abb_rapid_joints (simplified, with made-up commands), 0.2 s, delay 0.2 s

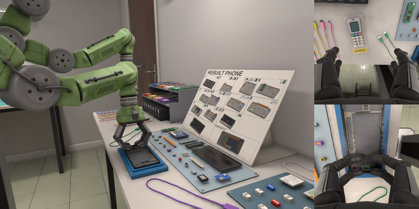R joints -35 -30 60 67 128 127 -12, 358 -40 20, 0 -14 -99, -100 -1 0, 14, tips 18 -15 131, 18 15 131, -18 15 131, -18 -15 131. L joints 15 -33 88 58 63 -151 138, 432 290 173, 0 0 -100, 0 -100 0, 126, tips 18 74 147, 18 -74 147, -18 -74 147, -18 74 147. Torso joints 733. Base. Camera 207 -693 303, 34 92 -19, 93 -36 -5
T_ROB_R: MoveAbsJ [-34.9,-30.2,60.1,67.5,127.8,127.5,-12.0], v10, fine, tool0;
T_ROB_R: g_MoveTo 14.1;
T_ROB_R: Set_thumb [18.4,-15.0,130.7];
T_ROB_R: Set_index [18.4,15.0,130.8];
T_ROB_R: Set_middle [-18.4,15.4,130.7];
T_ROB_R: Set_ring [-18.4,-15.3,130.9];
T_ROB_L: MoveAbsJ [14.6,-32.6,88.5,58.2,62.7,-151.1,138.1], v10, fine, tool0;
T_ROB_L: g_MoveTo 126.1;
T_ROB_L: Set_thumb [18.4,74.0,146.6];
T_ROB_L: Set_index [18.4,-74.1,146.5];
T_ROB_L: Set_middle [-18.4,-74.1,146.5];
T_ROB_L: Set_ring [-18.4,74.1,146.5];
Set_torso [733.4];
Set_base [0.0,0.0,0.0];

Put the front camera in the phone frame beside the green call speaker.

T_ROB_R: MoveAbsJ [-33.9,-31.3,62.3,67.7,126.3,129.5,-14.4], v60, fine, tool0;
T_ROB_R: g_MoveTo 14.4;
T_ROB_R: Set_thumb [18.4,-14.8,131.0];
T_ROB_R: Set_index [18.4,15.1,130.9];
T_ROB_R: Set_middle [-18.4,15.7,130.8];
T_ROB_R: Set_ring [-18.4,-14.9,130.9];
Set_base [0.1,0.0,0.0];
